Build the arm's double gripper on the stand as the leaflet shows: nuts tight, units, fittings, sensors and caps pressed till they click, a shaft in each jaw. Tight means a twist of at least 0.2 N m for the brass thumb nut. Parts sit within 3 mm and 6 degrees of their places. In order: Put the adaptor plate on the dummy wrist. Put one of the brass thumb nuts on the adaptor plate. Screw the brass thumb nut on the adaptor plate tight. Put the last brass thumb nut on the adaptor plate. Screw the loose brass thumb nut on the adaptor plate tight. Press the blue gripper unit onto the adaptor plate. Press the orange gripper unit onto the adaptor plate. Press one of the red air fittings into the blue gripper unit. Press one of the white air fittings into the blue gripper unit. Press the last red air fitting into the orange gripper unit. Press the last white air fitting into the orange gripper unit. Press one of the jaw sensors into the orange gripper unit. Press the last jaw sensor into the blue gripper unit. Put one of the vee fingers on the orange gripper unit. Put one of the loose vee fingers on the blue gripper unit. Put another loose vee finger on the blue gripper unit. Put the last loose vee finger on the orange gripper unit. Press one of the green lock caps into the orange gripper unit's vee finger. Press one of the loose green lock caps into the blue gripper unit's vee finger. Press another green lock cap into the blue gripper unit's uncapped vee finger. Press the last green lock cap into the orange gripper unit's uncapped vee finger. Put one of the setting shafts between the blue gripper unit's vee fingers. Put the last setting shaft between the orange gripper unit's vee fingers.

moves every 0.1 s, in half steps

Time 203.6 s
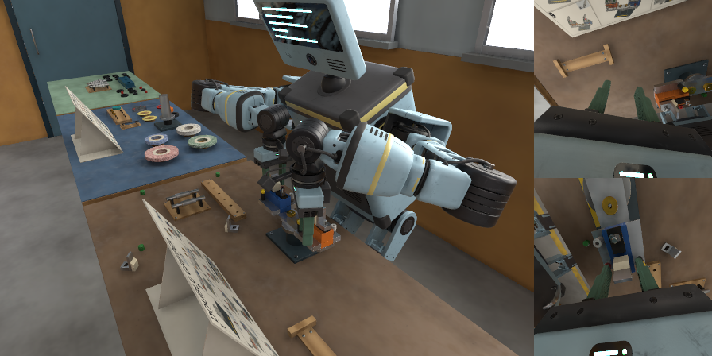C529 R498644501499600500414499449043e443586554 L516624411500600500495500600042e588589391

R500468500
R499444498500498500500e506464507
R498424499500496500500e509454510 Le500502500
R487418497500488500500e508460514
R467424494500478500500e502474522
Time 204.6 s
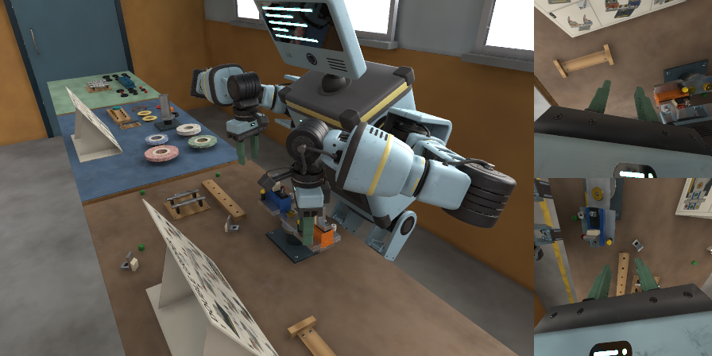C529 R477621496500600500437500422043e442580563 L516624411500600500495500600042e588589391

R432566485501466502500
R447578487499466502500
R461586492498466501500
R474590495498466501500
R482594496500466500500
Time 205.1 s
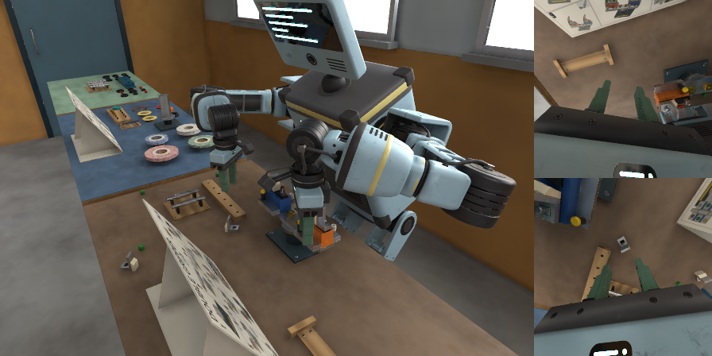C529 R464642493499600499465499406043e439595566 L516624411500600500495500600042e588589391

R489590497500468500500e497542505
R493580498500472500500
R496562499498480501500
R500544500498490501500
R500524500
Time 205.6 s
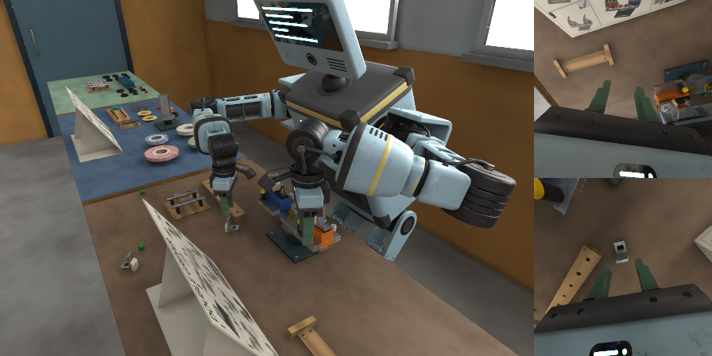C529 R462662493500600499486499401043e439605567 L516624411500600500495500600042e588589391

R500510500
R500502500500500500500
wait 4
R502500499
hold
hold
hold
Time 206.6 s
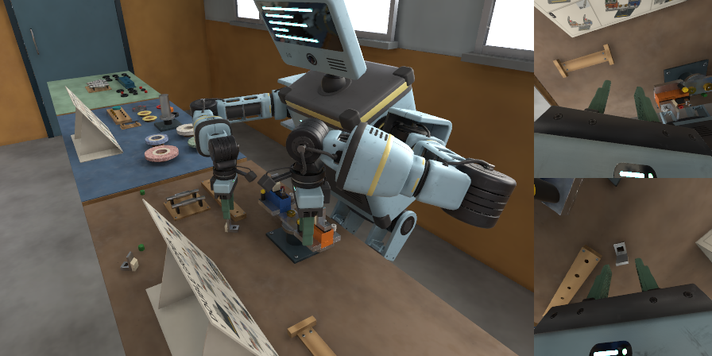C529 R462663493499600499487499401043e439606566 L516624411500600500495500600042e588589391

R502518501
R502536501
R501548502
R500552500
R500544500
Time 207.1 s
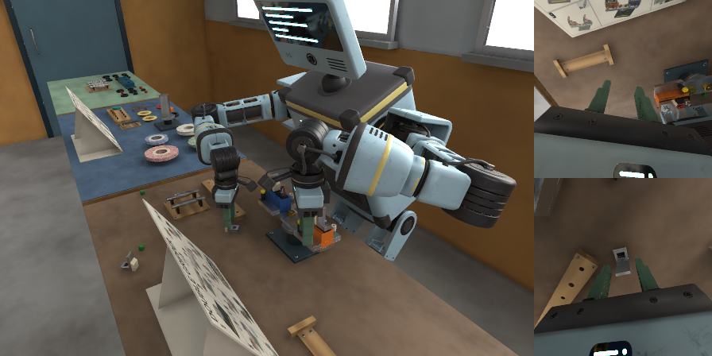C529 R462673493499600499487499401043e439611566 L516624411500600500495500600042e588589391

R500528500
R500512500
hold
R500500500
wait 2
R500500500500500500460
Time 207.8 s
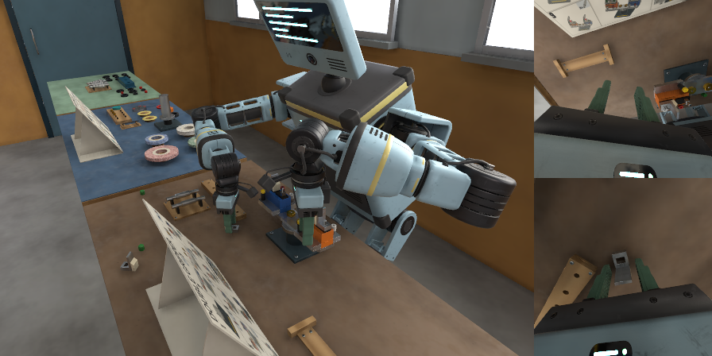C529 R462676493499600499487499401043e439613566 L516624411500600500495500600042e588589391

R500500500500500500460
R500500500500500500460
hold
hold
hold
R500486500500502500500
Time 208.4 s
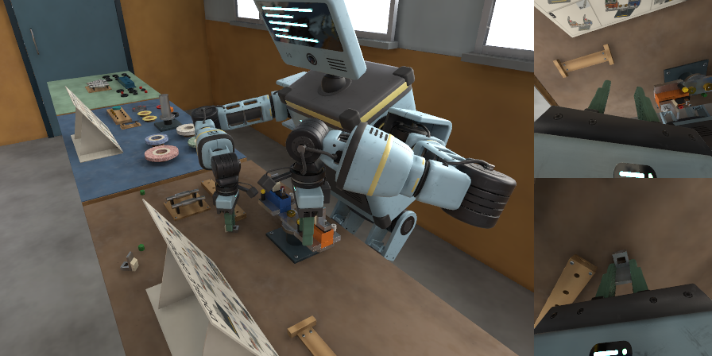C529 R462676493499600499487499401024e439613566 L516624411500600500495500600042e588589391

R500464500500506500500
R504436501500516500500
R513412501500528500500
R523400500502534499500e499444490
R535400499502536499500
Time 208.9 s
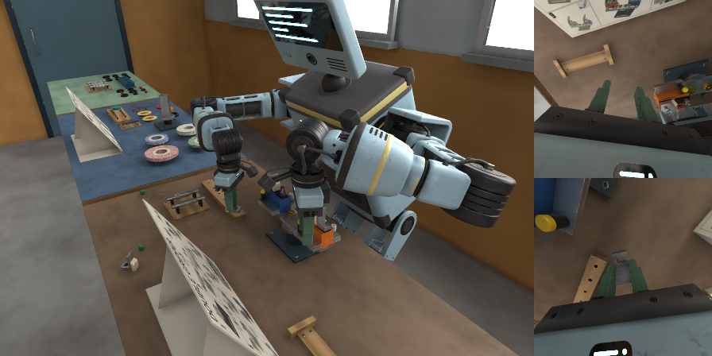C529 R466655493499600499465499406024e439603566 L516624411500600500495500600042e588589391

R545402496500536500500
R553410498500536500500
R564416497500538500500
R572422497502538499500
R580430497502536499500e520444459
